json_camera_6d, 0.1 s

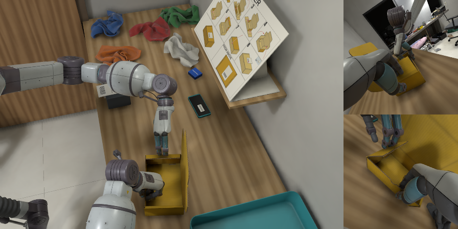R -97 305 1290, -20 66 73, 95 -7 32, 0, tips 26 48 153, 29 66 153, 6 61 152. L -41 133 1358, 2 86 52, -3 -52 86, 33, tips 21 -31 153, 29 -83 154, 6 -85 154. Base. Camera 1239, 0 -63 -78
{"right": {"position": [-0.097, 0.305, 1.290], "rotation": [-0.257, -0.752, 0.606, 0.946, -0.068, 0.317], "gripper": 0.000, "thumb": [0.026, 0.048, 0.153], "index": [0.029, 0.066, 0.153], "middle": [0.006, 0.061, 0.152]}, "left": {"position": [-0.041, 0.133, 1.358], "rotation": [-0.999, 0.032, -0.018, -0.032, -0.515, 0.856], "gripper": 0.033, "thumb": [0.021, -0.031, 0.153], "index": [0.029, -0.083, 0.154], "middle": [0.006, -0.085, 0.154]}, "base": [0.000, 0.000, 0.000]}

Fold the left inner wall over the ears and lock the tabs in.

{"right": {"position": [-0.097, 0.315, 1.297], "rotation": [-0.255, -0.750, 0.611, 0.944, -0.058, 0.324], "gripper": 0.000, "thumb": [0.026, 0.080, 0.138], "index": [0.029, 0.049, 0.146], "middle": [0.007, 0.055, 0.149]}, "left": {"position": [-0.039, 0.151, 1.354], "rotation": [-0.999, 0.030, -0.017, -0.032, -0.628, 0.778], "gripper": 0.035, "thumb": [0.021, -0.031, 0.153], "index": [0.030, -0.086, 0.155], "middle": [0.005, -0.085, 0.154]}, "base": [0.000, 0.000, 0.000]}
